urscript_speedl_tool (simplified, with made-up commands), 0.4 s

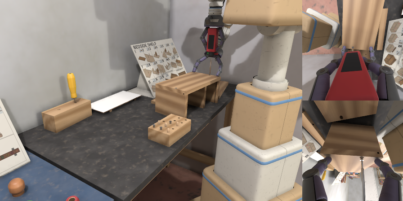R 274 283 1149, -41 75 -51, 78 1 -62, 111, tips 0 -63 146, 0 65 145. L 291 162 1133, 1 100 -1, -83 1 56, 34, tips 0 27 144, 0 -24 145. Base. Camera 430, 0 36 93, 100 0 0

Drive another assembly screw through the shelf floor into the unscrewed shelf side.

right: speedl(in_tool([0.000, 0.000, 0.000, 0.00, 0.00, 0.00]), a=5)
right: rq_move(62)
right: set_thumb([0.000, 0.000, 0.000])
right: set_index([0.000, 0.000, 0.000])
left: speedl(in_tool([-0.002, 0.000, 0.003, 0.00, 0.00, 0.00]), a=5)
left: rq_move(216)
left: set_thumb([0.000, 0.000, 0.000])
left: set_index([0.000, 0.000, 0.000])
set_base([0.000, 0.000, 0.000])
